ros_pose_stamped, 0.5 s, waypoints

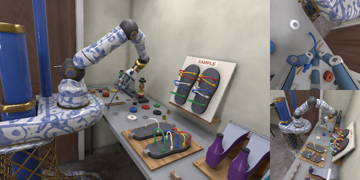R 385 125 156, -61 6 -79, -31 90 31, 0, tips 0 -6 148, 3 3 147, -6 5 148. Base. Camera -50 -770 451, 50 82 -29, 86 -50 9
pose: {position: {x: 0.3850, y: 0.1246, z: 0.1563}, orientation: {x: 0.199, y: -0.926, z: -0.100, w: 0.306}}
gripper: {position: 0.0000}
thumb: {thumb_x: 0.0000, thumb_y: -0.0056, thumb_z: 0.1480}
index: {index_x: 0.0033, index_y: 0.0029, index_z: 0.1470}
middle: {middle_x: -0.0060, middle_y: 0.0047, middle_z: 0.1478}
base: {forward: 0.0000, left: 0.0000, turn_left: 0.000}

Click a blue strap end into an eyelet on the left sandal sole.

pose: {position: {x: 0.4303, y: 0.1270, z: 0.0516}, orientation: {x: 0.199, y: -0.925, z: -0.102, w: 0.307}}
gripper: {position: 0.0615}
thumb: {thumb_x: 0.0000, thumb_y: 0.0320, thumb_z: 0.1162}
index: {index_x: -0.0368, index_y: -0.0212, index_z: 0.0986}
middle: {middle_x: 0.0370, middle_y: -0.0210, middle_z: 0.0982}
base: {forward: 0.0000, left: 0.0001, turn_left: 0.000}
